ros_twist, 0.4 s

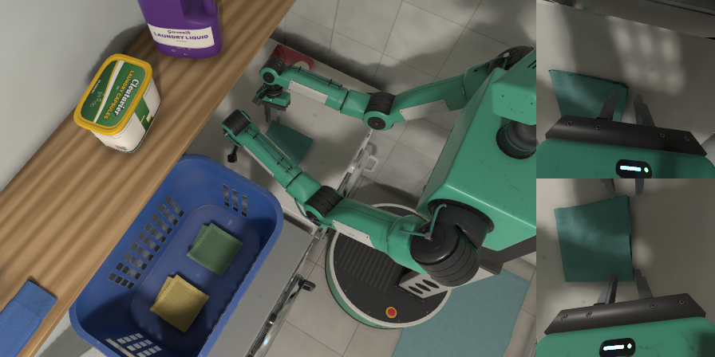R 672 -85 44, -17 29 -94, 98 10 -15, 32. L 681 61 43, -12 -11 -99, 99 -1 -12, 32. Base. Camera 293 577 1403, 19 -31 -93, -87 -49 -2

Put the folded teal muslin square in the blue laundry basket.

right_twist: {linear: {x: 0.001, y: 0.000, z: 0.035}, angular: {x: 0.01, y: -0.13, z: 0.05}}
right_gripper: {position: 0.032}
left_twist: {linear: {x: -0.001, y: 0.000, z: 0.036}, angular: {x: -0.01, y: -0.13, z: -0.01}}
left_gripper: {position: 0.032}
cmd_vel: {linear: {x: 0.000, y: 0.000}, angular: {z: 0.000}}
